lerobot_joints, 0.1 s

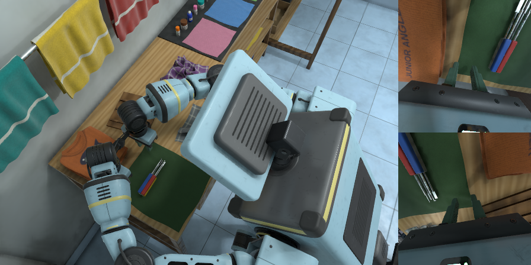R joints 135 -1 -88 57 96 -96 -27, 608 26 841, -1 -1 -100, 100 -8 -1, 30. L joints 134 29 -86 78 94 -98 -46, 618 178 843, 0 0 -100, -100 9 0, 29. Torso joints 234. Base. Camera 217 372 1811, 21 -43 -88, -91 -41 -2
{"right_j1.pos": 135.0, "right_j2.pos": -1.0, "right_j3.pos": -87.9, "right_j4.pos": 56.8, "right_j5.pos": 95.5, "right_j6.pos": -96.3, "right_j7.pos": -27.4, "right_grip.pos": 27, "left_j1.pos": 133.6, "left_j2.pos": 29.4, "left_j3.pos": -85.8, "left_j4.pos": 78.1, "left_j5.pos": 93.8, "left_j6.pos": -97.9, "left_j7.pos": -46.1, "left_grip.pos": 26, "t1.pos": 233.8, "forward.pos": 0.0, "left.pos": 0.0, "turn_left.pos": 0.0}

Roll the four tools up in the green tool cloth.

{"right_j1.pos": 134.7, "right_j2.pos": -0.9, "right_j3.pos": -88.0, "right_j4.pos": 57.0, "right_j5.pos": 95.3, "right_j6.pos": -96.1, "right_j7.pos": -27.3, "right_grip.pos": 27, "left_j1.pos": 133.4, "left_j2.pos": 29.4, "left_j3.pos": -85.8, "left_j4.pos": 78.2, "left_j5.pos": 93.7, "left_j6.pos": -97.7, "left_j7.pos": -46.1, "left_grip.pos": 26, "t1.pos": 233.8, "forward.pos": -0.1, "left.pos": 0.1, "turn_left.pos": 0.0}
